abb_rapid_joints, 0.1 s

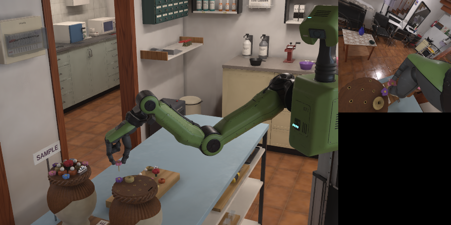R joints 58 4 77 -95 5, 709 -200 1134, 4 1 -100, 99 -13 4, 9, tips 16 30 124, 15 61 126, 6 45 63, -10 43 56. Torso joints 762. Base. Camera 979 1012 1734, -33 -88 -33, -93 36 -3
MoveAbsJ [57.6,4.3,76.6,-95.2,4.8], vmax, fine, tool0;
g_MoveTo 8.6;
Set_thumb [15.9,29.5,124.1];
Set_index [15.3,61.2,125.5];
Set_middle [6.1,45.1,63.0];
Set_ring [-9.9,43.4,55.5];
Set_torso [761.6];
Set_base [0.0,0.0,0.0];

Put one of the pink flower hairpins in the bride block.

MoveAbsJ [58.5,0.5,70.7,-90.3,0.5], vmax, fine, tool0;
g_MoveTo 0.0;
Set_thumb [18.4,56.1,113.8];
Set_index [21.3,32.8,112.7];
Set_middle [6.4,44.6,63.3];
Set_ring [-9.9,43.5,55.6];
